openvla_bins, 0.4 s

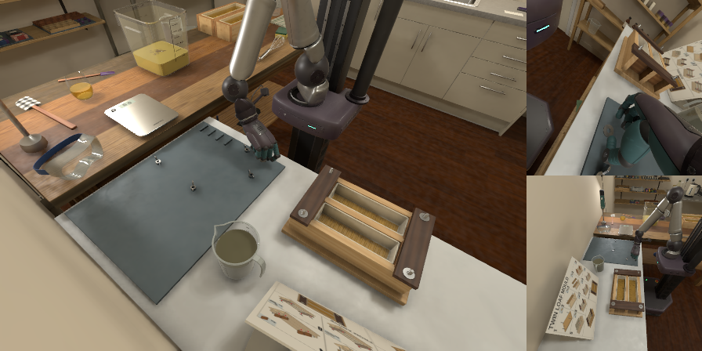R 2 -63 848, -5 65 76, 74 54 -41, 20, tips 16 22 106, 17 72 107, 6 43 74, -10 41 66, -22 39 60. Base. Camera 625, 5 -65 -76

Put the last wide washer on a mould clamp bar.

126 136 137 128 128 128 47 128 128 128 128 126 128 128 129 128 128 128 128 129 128 128 128 128 128
